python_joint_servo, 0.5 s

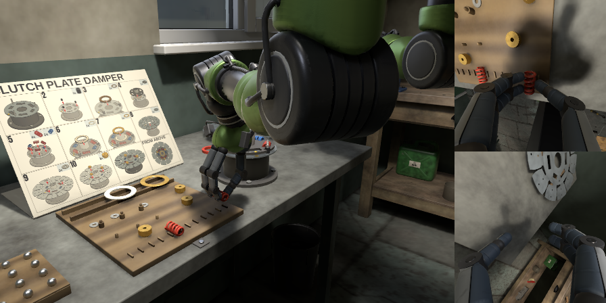R joints 33 -10 118 0 -110 0, 408 -435 149, 52 -33 -79, 66 -43 61, 60, tips 0 -39 145, 12 38 146, -12 38 146. L joints -30 -8 100 22 -83 111, 366 53 39, 4 28 -96, -13 -95 -29, 15, tips 0 15 145, 12 -17 147, -12 -16 147. Torso joints 795. Base. Camera -86 529 347, 64 -70 -32, -74 -67 -1
right.servo_j([0.581, -0.175, 2.059, 0.003, -1.921, -0.006])
right.gripper.move(0.060)
right.move_thumb(0.000, -0.039, 0.145)
right.move_index(0.012, 0.038, 0.146)
right.move_middle(-0.012, 0.038, 0.146)
left.servo_j([-0.523, -0.140, 1.749, 0.376, -1.454, 1.940])
left.gripper.move(0.015)
left.move_thumb(0.000, 0.015, 0.145)
left.move_index(0.012, -0.017, 0.147)
left.move_middle(-0.012, -0.016, 0.147)
torso.move(0.795)
base.move(0.000, 0.000, 0.000)

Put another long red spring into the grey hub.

right.servo_j([0.582, -0.176, 2.060, 0.003, -1.921, -0.007])
right.gripper.move(0.061)
right.move_thumb(0.000, -0.040, 0.145)
left.servo_j([-0.697, -0.133, 1.839, 0.206, -1.750, 1.359])
left.gripper.move(0.000)
left.move_thumb(0.000, 0.009, 0.143)
left.move_index(0.012, -0.011, 0.145)
left.move_middle(-0.012, -0.009, 0.145)
